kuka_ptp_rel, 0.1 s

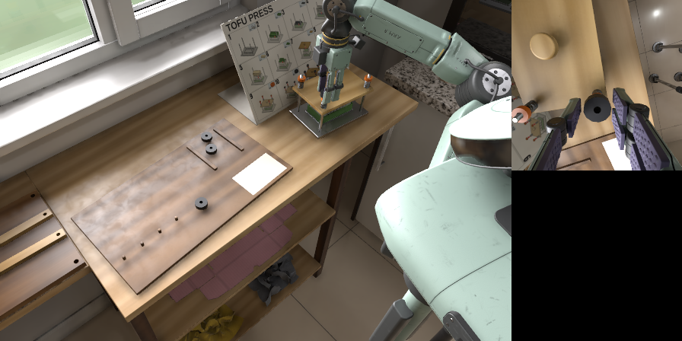R joints 61 118 -72 94 -60 104 133, 684 -53 161, 0 0 -100, -100 2 0, 38. Torso joints 587. Base. Camera -40 484 864, 59 -27 -76, -41 -91 1

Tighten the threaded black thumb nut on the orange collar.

PTP_REL {A1 -0.86, A2 -2.04, A3 1.70, A4 -0.06, A5 -1.71, A6 1.96, A7 -9.50}
